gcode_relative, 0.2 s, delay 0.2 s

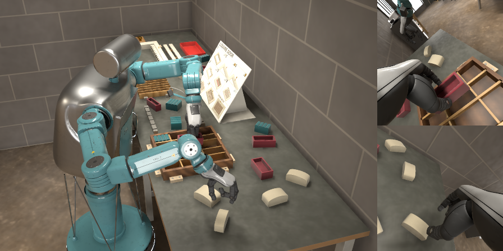R 606 -442 116, 1 0 -100, 99 -17 1, 27, tips 15 18 124, 15 76 125, 6 44 75. L 457 -109 131, -11 8 -99, -38 92 12, 20, tips 15 -24 124, 15 -72 125, 6 -45 63. Base. Camera 641 -1409 978, -13 85 -52, 99 14 -2

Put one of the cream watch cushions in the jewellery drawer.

T1 G91 G1 X-0.1 Y0.5 Z-2.4 A0.0 B0.0 C0.0 S27.5
T2 G91 G1 X-0.2 Y0.0 Z-2.2 A0.1 B0.2 C-0.2 S5.1
M100 (base) 0.2 -0.3 0.0
